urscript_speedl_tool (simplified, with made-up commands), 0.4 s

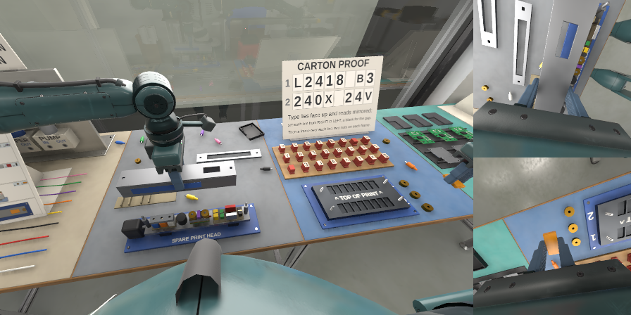R 617 411 327, 0 100 0, -100 0 -6, 23. L -139 353 290, -1 100 -1, 15 -1 -99, 49. Base. Head -8 45. Camera 1301, 0 71 71, 100 0 0

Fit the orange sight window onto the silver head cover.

right: speedl(in_tool([-0.115, 0.254, -0.044, -0.01, 0.01, -0.91]), a=5)
right: rq_move(255)
left: speedl(in_tool([0.065, 0.002, 0.044, 0.00, 0.00, 0.00]), a=5)
left: rq_move(165)
set_base([0.000, 0.000, 0.000])
set_head([0.00, 0.00])
